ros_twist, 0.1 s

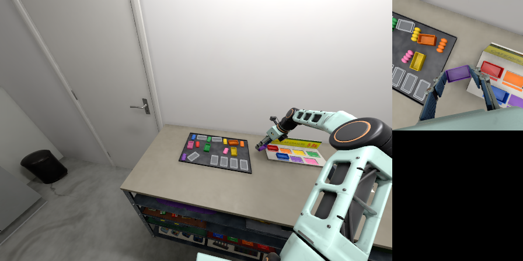R 694 -155 89, 28 21 -94, 60 -80 0, 66. Base. Camera 5 151 666, 79 15 -60, 19 -98 0

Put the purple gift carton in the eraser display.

twist: {linear: {x: -0.024, y: -0.291, z: -0.003}, angular: {x: 0.03, y: 0.00, z: -0.85}}
gripper: {position: 0.066}
cmd_vel: {linear: {x: 0.000, y: 0.000}, angular: {z: 0.00}}
